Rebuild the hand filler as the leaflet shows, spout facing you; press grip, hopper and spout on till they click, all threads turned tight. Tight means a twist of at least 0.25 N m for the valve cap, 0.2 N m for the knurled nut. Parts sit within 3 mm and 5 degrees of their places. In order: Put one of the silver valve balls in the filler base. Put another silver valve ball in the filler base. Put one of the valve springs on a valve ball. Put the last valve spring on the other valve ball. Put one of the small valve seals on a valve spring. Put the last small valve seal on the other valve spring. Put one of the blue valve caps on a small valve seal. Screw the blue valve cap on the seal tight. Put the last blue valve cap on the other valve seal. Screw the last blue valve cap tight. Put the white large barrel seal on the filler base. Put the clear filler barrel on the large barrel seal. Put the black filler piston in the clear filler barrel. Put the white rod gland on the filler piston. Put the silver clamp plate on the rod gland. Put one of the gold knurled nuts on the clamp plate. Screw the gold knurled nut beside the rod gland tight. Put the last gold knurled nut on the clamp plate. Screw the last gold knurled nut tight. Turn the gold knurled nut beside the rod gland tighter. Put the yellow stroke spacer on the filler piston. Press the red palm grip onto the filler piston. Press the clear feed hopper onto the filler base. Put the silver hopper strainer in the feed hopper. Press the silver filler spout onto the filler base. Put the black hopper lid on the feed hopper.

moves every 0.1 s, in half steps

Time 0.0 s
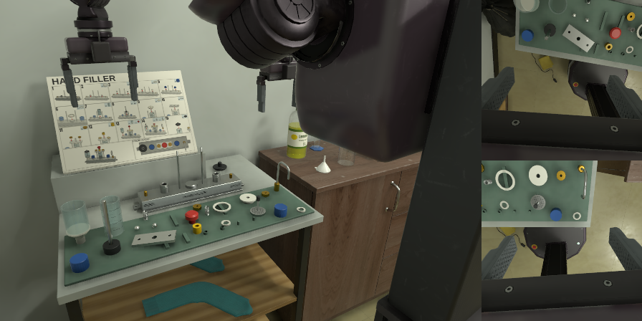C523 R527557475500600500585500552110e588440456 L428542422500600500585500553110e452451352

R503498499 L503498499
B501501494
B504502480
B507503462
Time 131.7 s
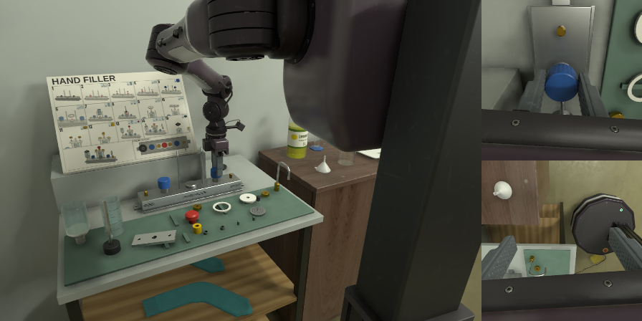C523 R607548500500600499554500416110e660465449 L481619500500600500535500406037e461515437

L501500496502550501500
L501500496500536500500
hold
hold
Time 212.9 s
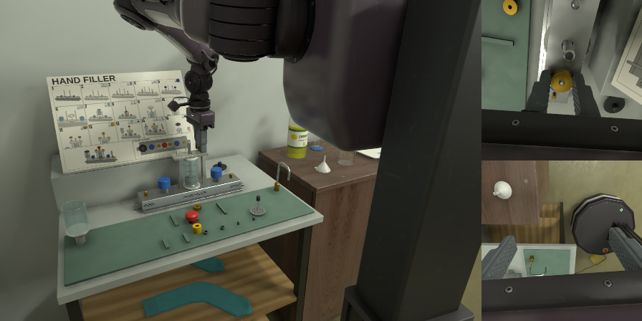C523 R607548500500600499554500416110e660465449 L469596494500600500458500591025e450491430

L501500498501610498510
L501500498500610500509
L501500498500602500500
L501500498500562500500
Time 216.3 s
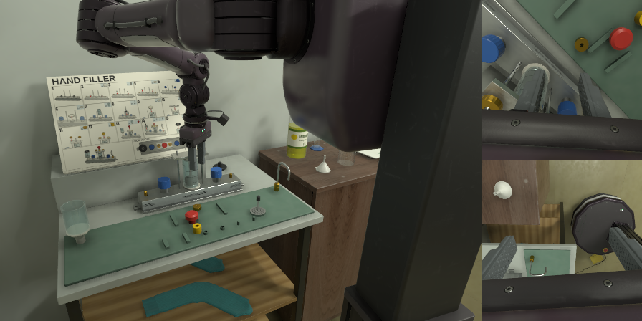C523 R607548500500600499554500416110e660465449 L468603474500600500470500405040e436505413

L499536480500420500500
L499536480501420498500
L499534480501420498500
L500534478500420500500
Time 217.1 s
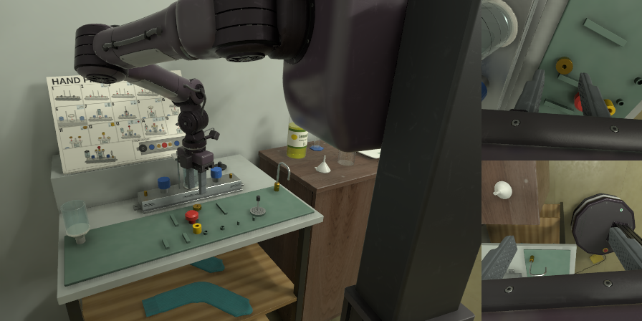C523 R607548500500600499554500416110e660465449 L467619466500600500579500438040e435516408

L501534488502458501500
L500528493500476500500
L501516496
L499504497
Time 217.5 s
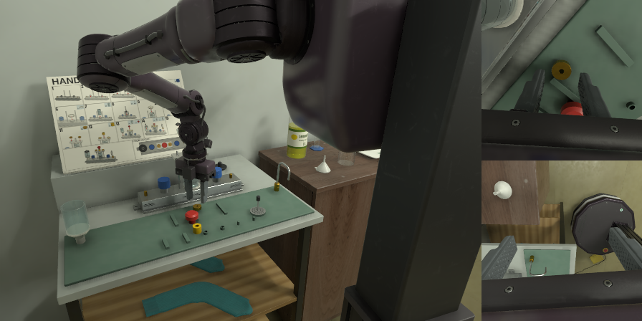C523 R607548500500600499554500416110e660465449 L467626464500600500590500457040e436520408

hold
hold
L499512497
L498528499
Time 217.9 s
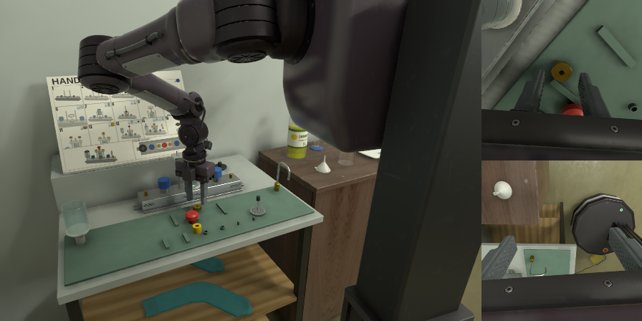C523 R607548500500600499554500416110e660465449 L467628464500600500590500457040e436521408

L500532500
L501526498
L499516497
hold
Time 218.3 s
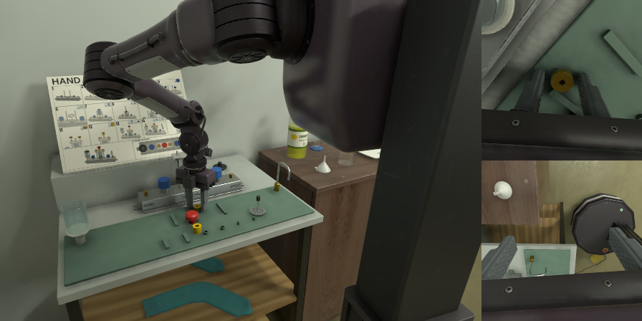C523 R607548500500600499554500416110e660465449 L467633465500600500590500457040e437523409

hold
L499498497502500501481
hold
hold
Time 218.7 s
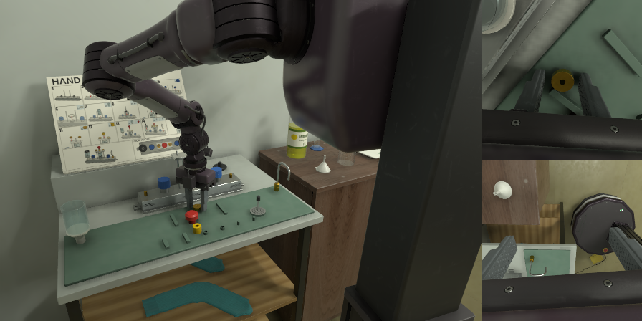C523 R607548500500600499554500416110e660465449 L467633465500600500590501457040e437523409

hold
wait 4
L501498498500500500494
hold
hold
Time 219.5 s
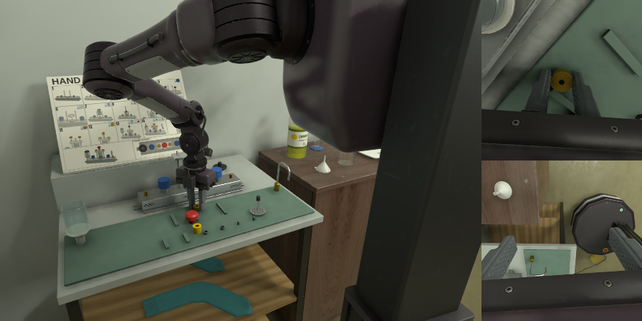C523 R607548500500600499554500416110e660465449 L467633465500600500590500457025e437523409

hold
L499478497500498500500
L498456499500494500500
L493438507500484500500
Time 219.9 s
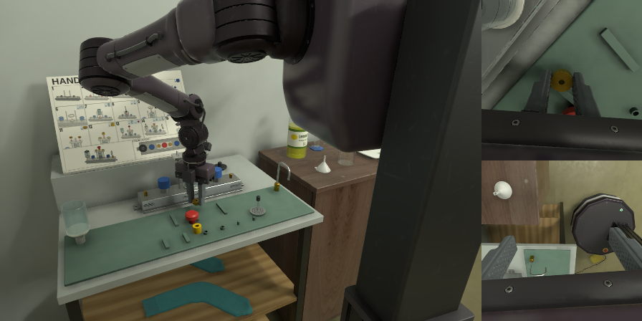C523 R607548500500600499554500416110e660465449 L467626465500600500592501460025e436522408

L488432514500472500500
L486436517500466500500e495474504
L486444517500464500500
L486448517500464500500
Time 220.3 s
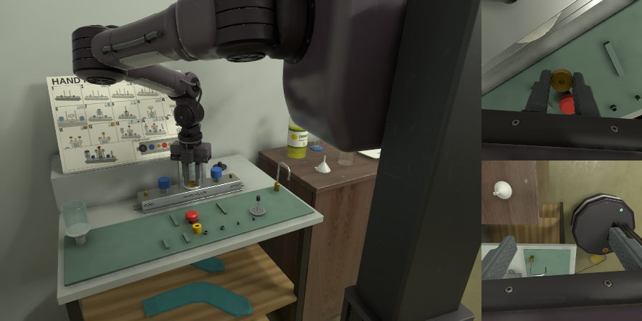C523 R607548500500600499554500416110e660465449 L464613469500600500599501485025e434516407

L485448516500464500500
L485448516501466498500
L485448516501466498500e501474513
L485450516500464500500e502464516
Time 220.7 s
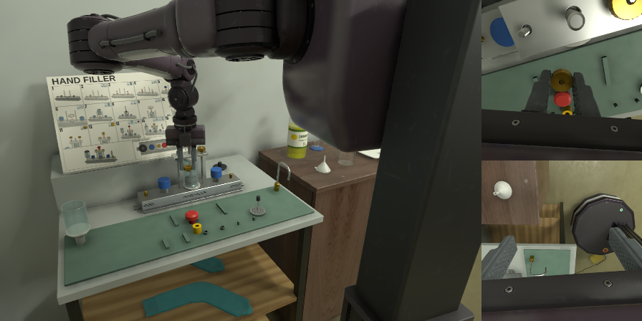C523 R607548500500600499554500416110e660465449 L460602473500600501599500512025e433512407

L486452517500464500500e503464517
L486458517498464499500e507472519
L486466517500466500500e506476516
L486472517500466500500e508474517
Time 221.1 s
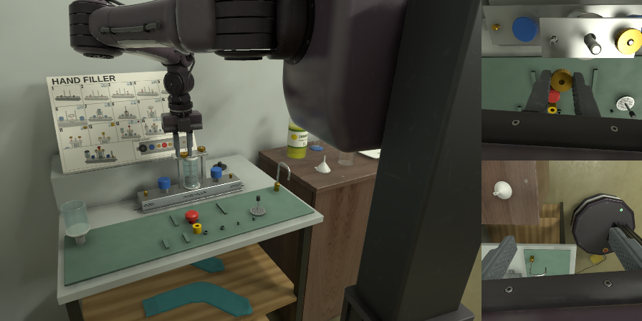C523 R607548500500600499554500416110e660465449 L457593477500600500592500539025e434505410

L486476514500464500500e508474517
L486480517500464500500e508474520
L486484517500466500500e511482519
L486486517500466500500e510484518
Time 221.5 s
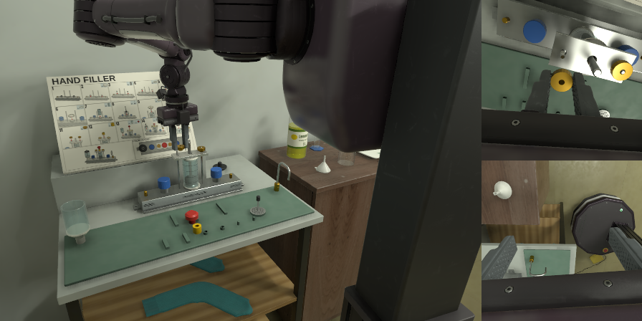C523 R607548500500600499554500416110e660465449 L454589482500600500578500562025e435500413

L486490514502466501500e509486515
Re497502505 L486492514502468501500e509496515
L490494512500472500500
L493502507500482500500
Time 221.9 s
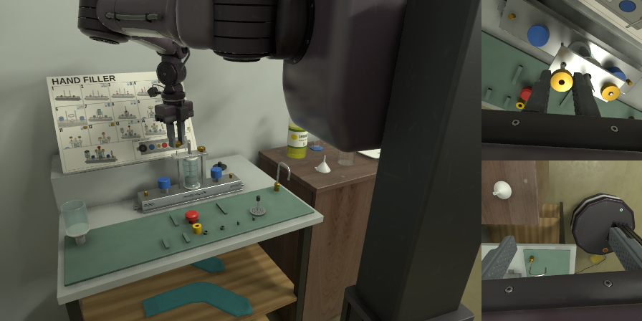C523 R607548500500600499554500416110e660466449 L451588485500600500562500579025e437498415

L496508502500490500500
L499510497
hold
hold
L499504497
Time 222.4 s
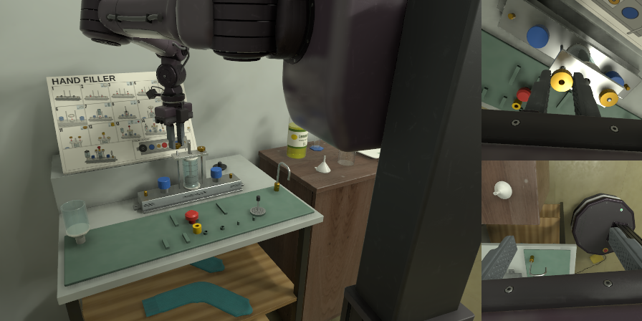C523 R607548500500600499554500416110e660465449 L451590485500600500560500580025e437499416

L499510497
L501514498
L501516498
L499516497
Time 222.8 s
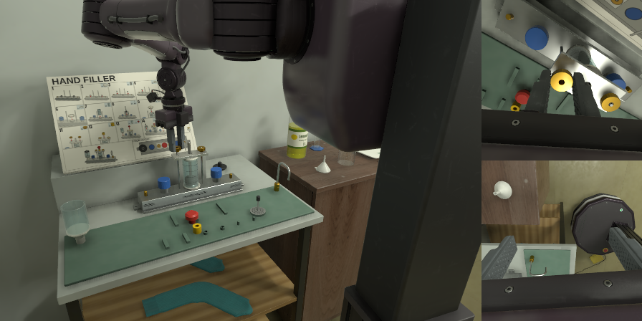C523 R607548500500600499554500416110e660465449 L451593486500600500560500580025e438501416

L499512497
L499506497
hold
hold
hold
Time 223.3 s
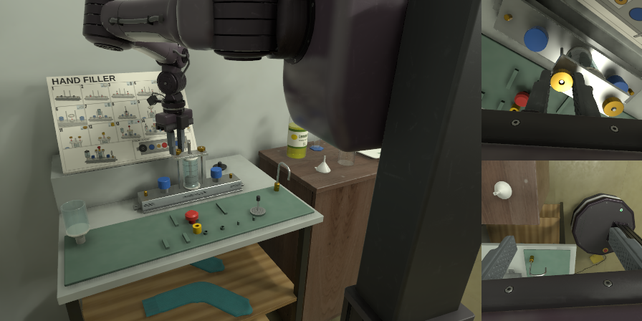C523 R607548500500600499554500416110e660465449 L451595485500600500560500580025e438501417

hold
L501500498502546501500
L501500498502592501500
L501500498500608500500e505480511
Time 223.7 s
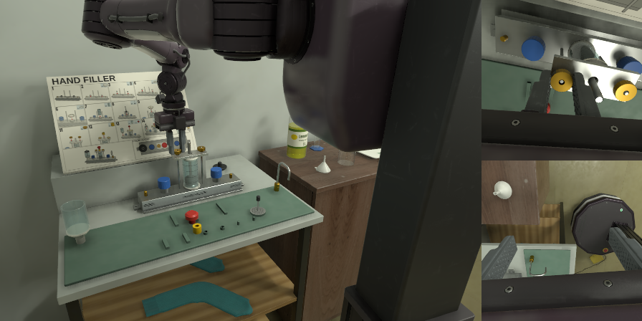C523 R607548500500600499554500416110e660465449 L451595486500600501589500546025e438500417

L501500498500610500500
L501500498500610500500
L499500497500608500500e509480511
L499500497500608500500
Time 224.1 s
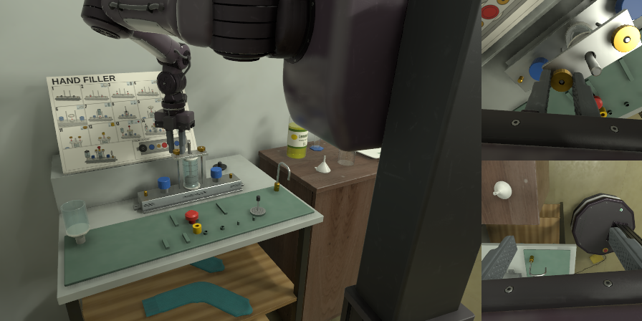C523 R607548500500600499554500416110e660465450 L451595486500600501594500465025e439495418

L499500497499610502500
L499500497499610502500
L499500497500610500500
L499500497500610500500e504498505
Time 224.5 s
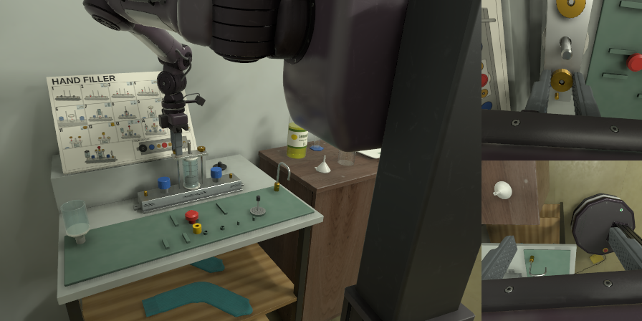C523 R607548500500600499554500416110e660465449 L451595485500600500537500407025e440492419

L499500497500608500500
L499500497500608500500e502504504
L499500497502610501500
L499500497500610500500e502506504
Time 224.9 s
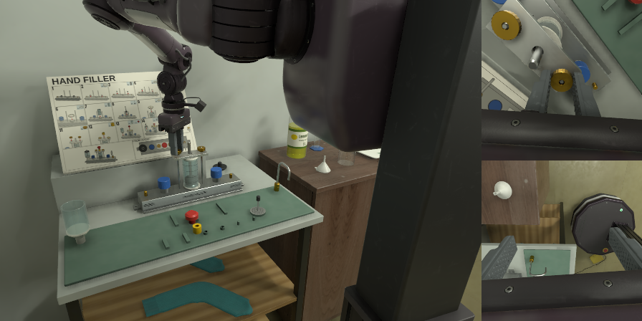C523 R607548500500600499554500416110e660465449 L451595485500600500455500411025e440491419

L499500497500610500500
L499500497500608500500e502504504
L499500497502608501500
L499500497500610500500e502504504
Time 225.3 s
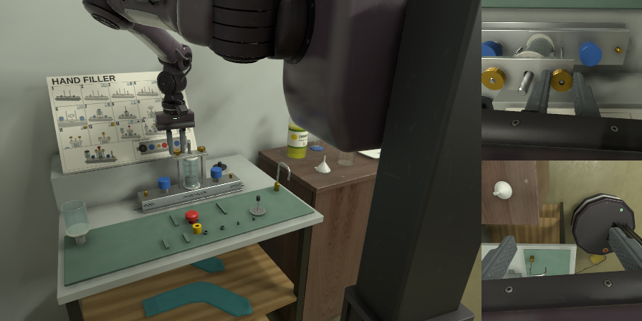C523 R607548500500600499554500416110e660465449 L451595485500600500404500473025e440491419

L499500497500610500500e501508503
L499500497500610500500e502504504
L499500497500610500500e502504504
L499500497500610500500
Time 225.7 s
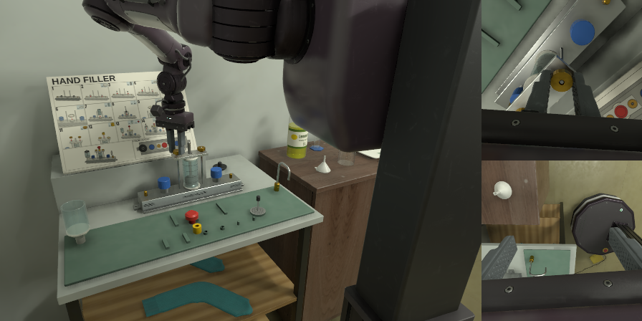C523 R607548500500600499554500416110e660466449 L451595485500600500416500554025e440492419

L499500497500608500500e506502509
L499500497500608500500
L499500497500610500510
L499500497500610500509
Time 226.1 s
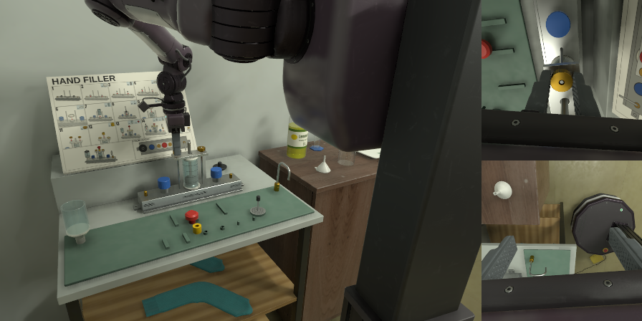C523 R607548500500600499554500416110e660465449 L451595485500600500483500599025e441490420

L499500497500602500500
L501498498500562500500
L501498498500522500500
hold
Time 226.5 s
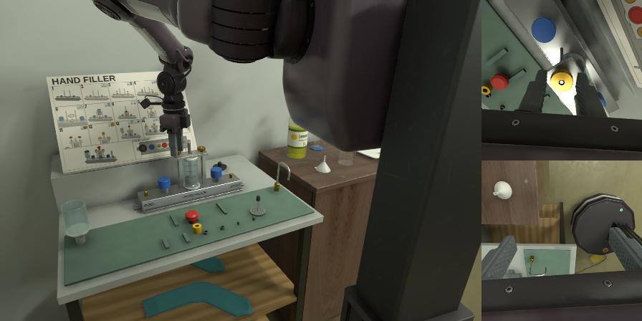C523 R607548500500600499554500416110e660465449 L451595485500600500522500597034e442487421

hold
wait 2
L499498497500452500500
L499498497500406500500
L501500496500392500500
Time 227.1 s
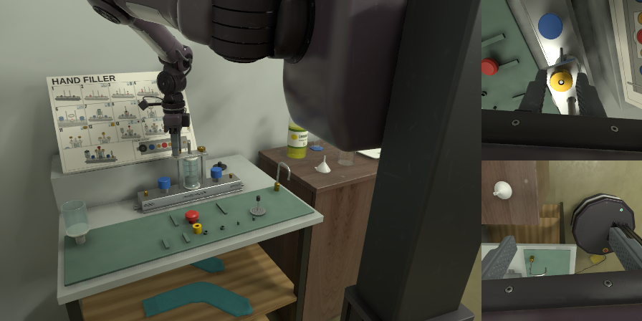C523 R607548500500600499554500416110e660465449 L451595486500600500487500599034e441489420

L499500497500392500500
L499498497500390500500
L501498496500390500500
L501500496500390500500
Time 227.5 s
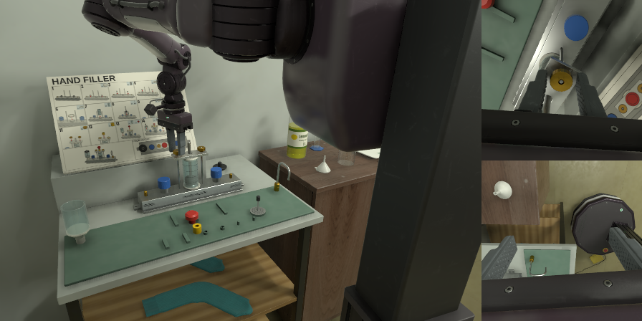C523 R607548500500600499554500416110e660465449 L451595485500600500418500557034e439495418

L501500498500392500500
L501498498502392501500
L499498497502390501500
L501498496500390500500e501516503
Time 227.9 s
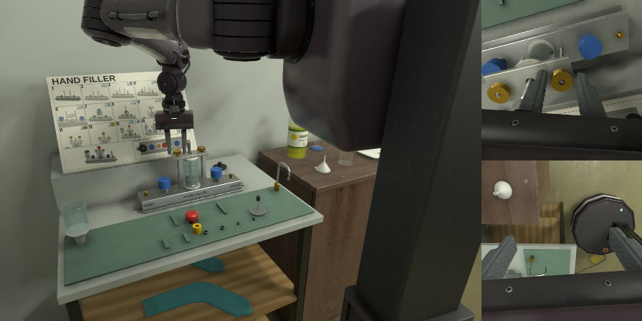C523 R607548500500600499554500416110e660465449 L451595485500600501403500477034e438500417

L501498498500392500500
L501500498500392500500e506504506
L501500498500390500500e507496507
L501498498500390500500e506496509
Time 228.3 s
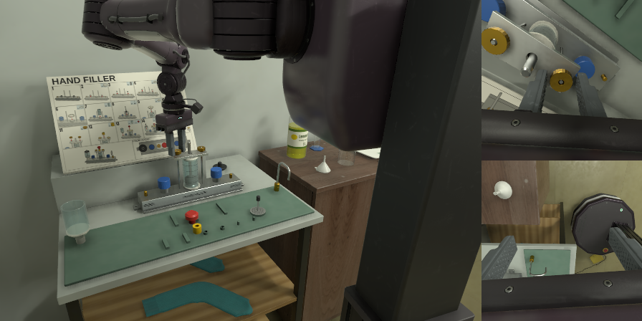C523 R607548500500600499554500416110e660465449 L451595485500600500452500412034e438501417

L499498497500390500500
Re494496506 L501498498500392500500e504500505
L499500497500392500500
L501498498502390501500e504498505
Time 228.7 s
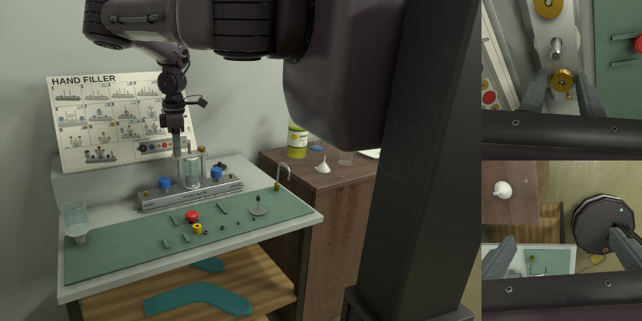C523 R607548500500600499554500416110e660465449 L451595486500600500533500405034e438501417

L501500496500390500500e503500507
Re497500505 L501496498501390498500e504498508
L499498497500390500500e506500506
L499498497500392500500e504498508
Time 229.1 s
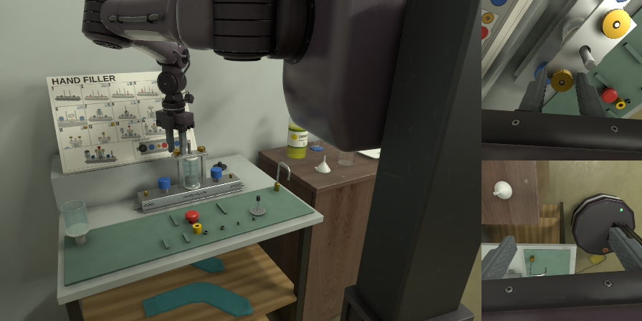C523 R607548500500600499554500416110e660466449 L451595486500600500592500462034e438501417

L499500497500392500500e504502508
L499498497500390500500e503506507
L499498497500390500487e503504507
L499498497502390501500
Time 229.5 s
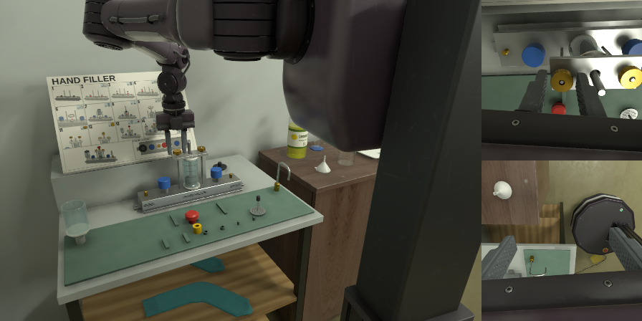C523 R607548500500600499554500416110e660466449 L451595485500600500590500543034e438501417

L501498498503398499500e500508500
L499500497501438498500
L499500497500478500500
hold
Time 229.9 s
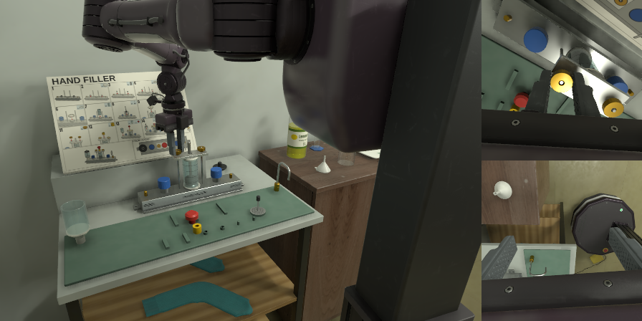C523 R607548500500600499554500416110e660466449 L451595486500600500559500581025e438502417

hold
L502500497500502500495
hold
hold
L502500497500546500500
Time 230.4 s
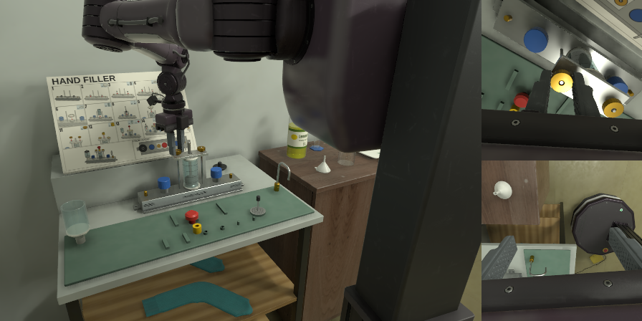C523 R607548500500600499554500416110e660466449 L451595486500600500560500580025e438502416

L502500497500594500500
L502500497500608500500
L502500497500610500500e511482512
L501500496499610502500
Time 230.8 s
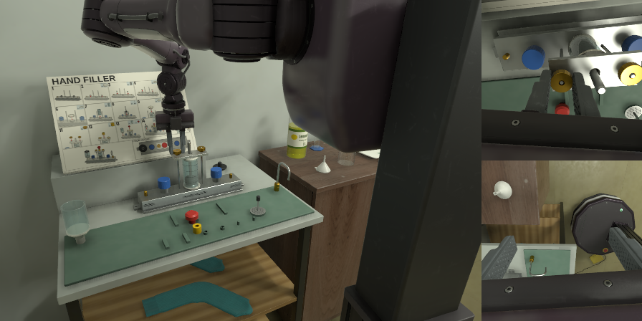C523 R607548500500600499554500416110e660466449 L451595486500600501599500517025e438499417

L501500496499610502500
L501500496499608502500e512480515
L501500496499608502500
L501500496500610500500
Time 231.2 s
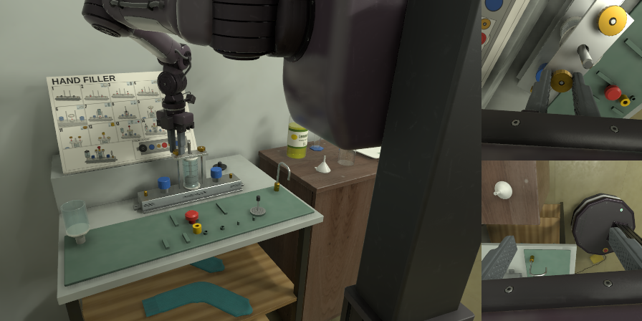C523 R607548500500600499554500416110e660465450 L451595486500600500579500438025e439494419

L501500496500610500500
L499500497499610502500
L499500497499610502500e508500510
L499500497500610500500
